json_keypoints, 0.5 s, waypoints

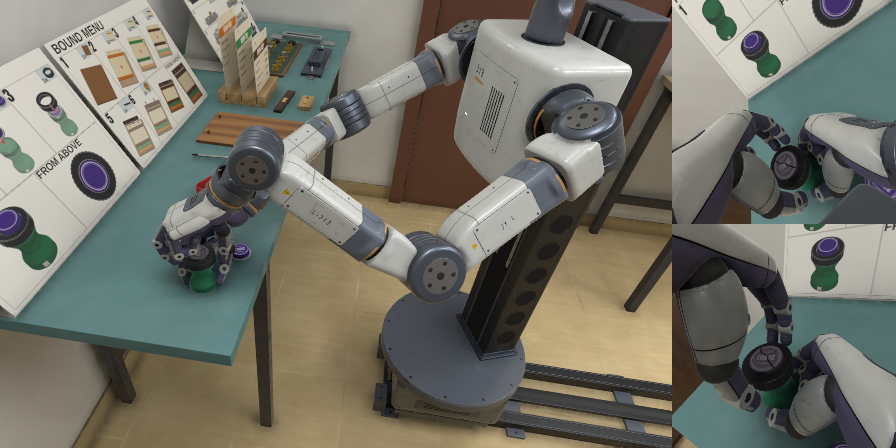R 710 206 14, 15 72 -67, 98 -20 0, 25, tips 15 20 124, 14 73 125, 6 45 63, -10 43 56, -22 41 51. L 711 210 71, -1 1 -100, -98 19 1, 60, tips 15 -9 125, 24 -84 126, 6 -84 125, -10 -40 65, -22 -39 59. Base. Camera 649 791 599, -21 -75 -63, -97 22 7
{"right": {"points": [692.8, 119.1, 94.9, 688.4, 210.2, 13.8, 732.1, 201.5, 14.0], "thumb": [14.5, 19.5, 124.2], "index": [13.9, 72.9, 125.3], "middle": [6.3, 45.2, 62.9], "ring": [-10.0, 43.0, 56.1], "little": [-22.0, 41.5, 50.9]}, "left": {"points": [712.1, 208.8, 190.8, 671.7, 217.5, 71.2, 750.4, 202.4, 70.4], "thumb": [15.3, -9.1, 124.6], "index": [23.8, -84.3, 125.6], "middle": [5.9, -84.1, 125.4], "ring": [-9.7, -40.2, 65.1], "little": [-21.5, -39.2, 58.8]}, "base": [0.0, 0.0, 0.000]}

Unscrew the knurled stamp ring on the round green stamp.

{"right": {"points": [692.5, 118.8, 93.0, 696.3, 208.8, 12.4, 724.5, 203.1, 12.5], "thumb": [16.9, 55.5, 112.2], "index": [21.0, 35.8, 111.2], "middle": [6.3, 44.5, 62.5], "ring": [-10.1, 43.2, 56.0], "little": [-21.6, 41.6, 51.1]}, "left": {"points": [711.8, 210.0, 192.2, 692.6, 244.9, 72.1, 730.4, 174.0, 72.3], "thumb": [15.4, -9.2, 124.6], "index": [23.8, -84.9, 125.6], "middle": [5.9, -84.3, 125.4], "ring": [-9.7, -40.2, 65.8], "little": [-21.3, -39.2, 59.0]}, "base": [-0.3, 0.1, 0.000]}
